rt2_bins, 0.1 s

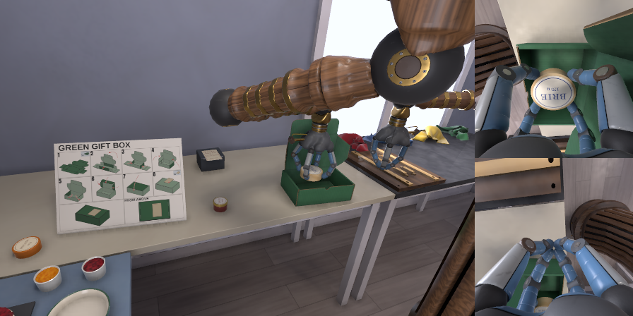R 481 -285 140, 0 0 -100, -62 78 0, 6, tips 0 -13 179, 13 0 179, 0 13 179, -13 0 179. L 555 24 119, 0 0 -100, 79 61 0, 83, tips 0 50 178, 52 0 178, 0 -52 179, -51 0 179. Base. Camera -239 662 632, 84 -32 -44, -34 -94 4

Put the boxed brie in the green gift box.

0 128 128 128 128 128 128 250 128 128 128 128 128 128 128 128 128 128 128 128 130 128 118 128 128 128 165 128 128 128 128 128 128 128 128 128 128 128 128 128 128 128
